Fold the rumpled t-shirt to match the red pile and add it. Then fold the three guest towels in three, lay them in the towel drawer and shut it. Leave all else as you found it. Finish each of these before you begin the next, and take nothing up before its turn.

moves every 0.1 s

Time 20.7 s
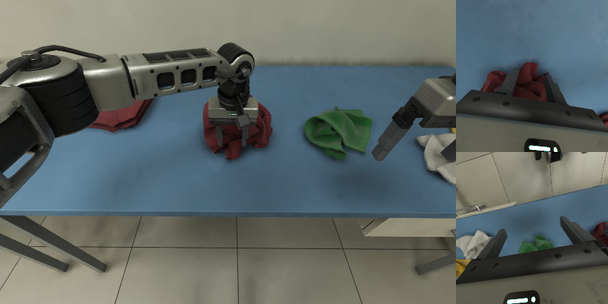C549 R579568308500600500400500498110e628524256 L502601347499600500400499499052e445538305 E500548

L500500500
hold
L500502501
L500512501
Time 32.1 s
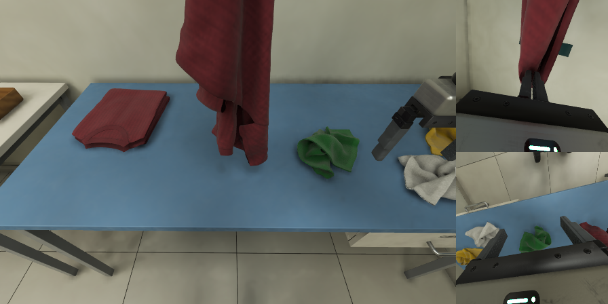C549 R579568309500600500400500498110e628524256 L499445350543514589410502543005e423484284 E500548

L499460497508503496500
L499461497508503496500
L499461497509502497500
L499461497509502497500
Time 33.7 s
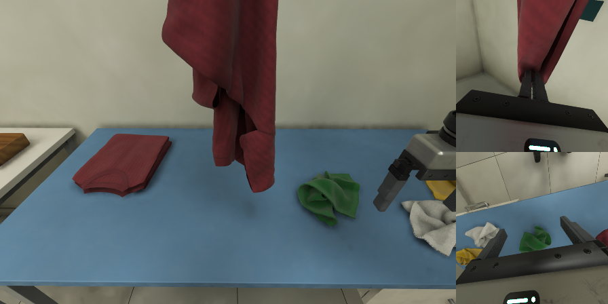C534 R579574306500600500400500498110e628529254 L498421346548492587413500549005e431482278 E500534

E500401
E500425
hold
hold
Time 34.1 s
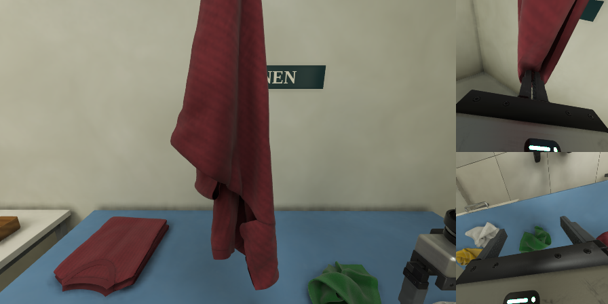C516 R579581306500600500400500498110e628537254 L498428345548492587413500549005e431489277 E500516

hold
hold
hold
hold
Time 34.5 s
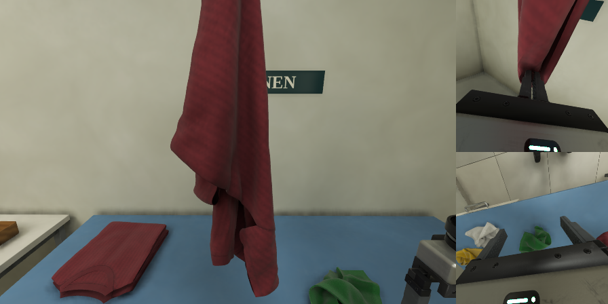C516 R579581306500600500400500498110e628537254 L498428345548492587413500549005e431490277 E500515

hold
hold
hold
hold
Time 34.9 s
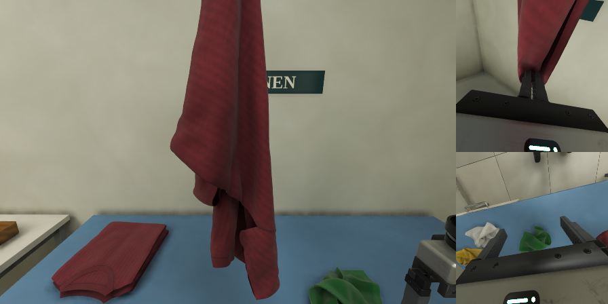C516 R579581306500600500400500498110e628537254 L498428345548492587413500549005e431490277 E500515

hold
hold
hold
L495501502501495499500
L489503504502489499500
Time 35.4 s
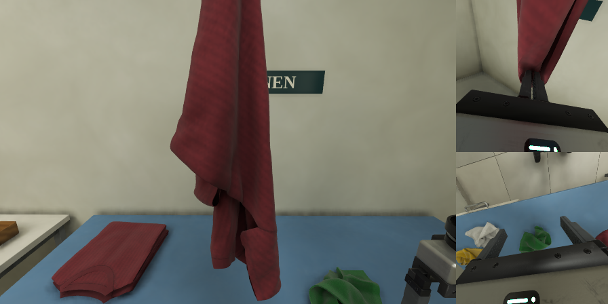C516 R579581306500600500400500498110e628537254 L497429345546491589411500546005e431490277 E500515

L487504505502487500500
L487504505501487500500
L488505505501487499500
L487505505502487499500
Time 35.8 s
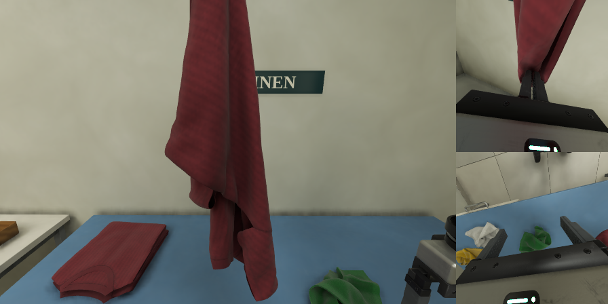C516 R579581306500600500400500498110e628537254 L491431348527489596404500527005e430488275 E500515

L487505505502487500500
L487504505502487500500
L488504504502487500500
L488505504501487500500
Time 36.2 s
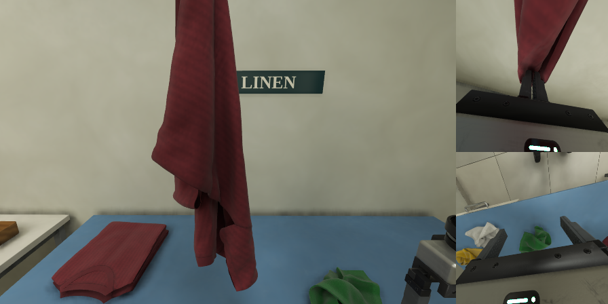C516 R579581306500600500400500498110e628537254 L486433350508486599400499508005e430487274 E500515

L487505504501487499500
L487504504502487499500
L488504503502487500500
L488505503502487500500
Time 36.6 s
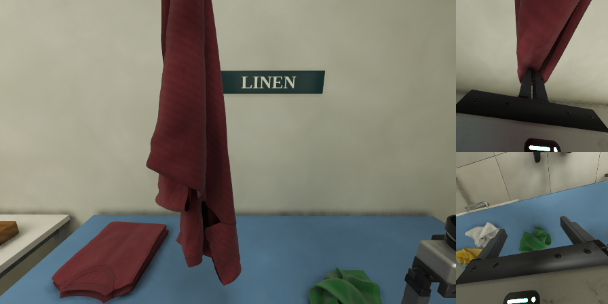C516 R579581306500600500400500498110e628537254 L480435351488483598401500488005e433486274 E500515

L487504503502487500500
L487502502502487501500
L487501501502487502500
L487501500502487501500
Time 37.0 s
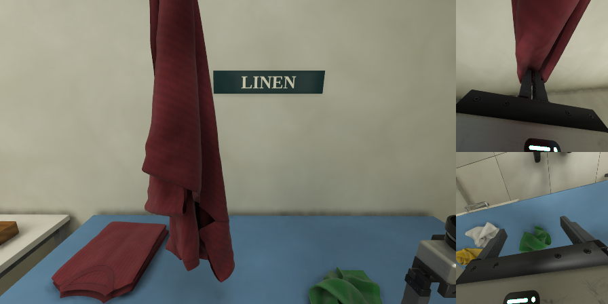C516 R579581306500600500400500498110e628537254 L474436352469480593405499468005e436486273 E500515

L487501500502487501500
L487501500503487502500
L487502500503487502500e508497498
L487502500502487501500e510495496
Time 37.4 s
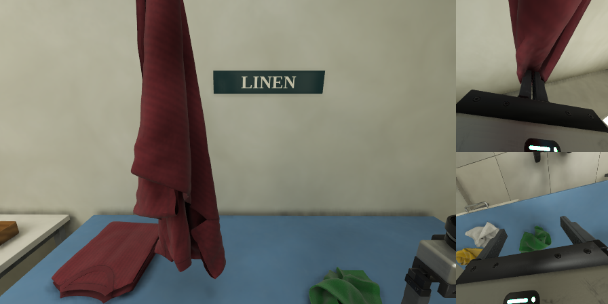C516 R579581306500600500400500498110e628537254 L468437352452476584413499450005e440485273 E500515

L487501500502487501500e512497497
L488501500502487501500e513498498
L488501500502487501500e513498497
L488502499503487501500e514498497
